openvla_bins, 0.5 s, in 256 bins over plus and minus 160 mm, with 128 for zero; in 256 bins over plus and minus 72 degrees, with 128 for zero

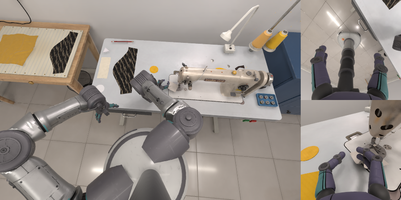R 98 -116 881, 61 -54 58, 77 57 -28, 20, tips 0 -16 96, 8 15 97, -8 15 97. L -186 57 602, 0 37 93, 76 -60 24, 83, tips 0 50 96, 8 -49 97, -8 -49 97. Camera 826, 0 -37 -93

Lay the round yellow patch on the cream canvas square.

89 81 152 123 124 94 67 128 128 128 128 128 128 128 128 128 128 128 128 128 128 128 255 128 128 128 128 128 128 128 128 128
